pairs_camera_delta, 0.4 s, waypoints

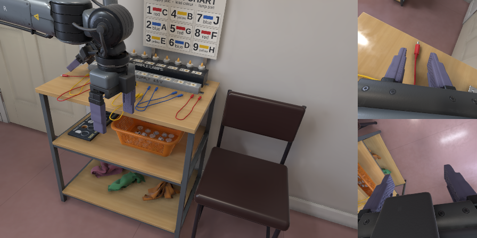R -149 -5 617, -9 85 52, -45 43 -78, 94. L -526 -260 1296, -79 52 31, -1 -52 86, 40. Base. Camera 564, 9 -85 -52

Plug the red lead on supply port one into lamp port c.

R: position x=+0 y=+0 z=+0 | L: position x=-34 y=+33 z=+21 rotation rx=+0.2 ry=-1.6 rz=-1.1 grip=-17 | base forward=+0 left=+0 turn_left=+0.0
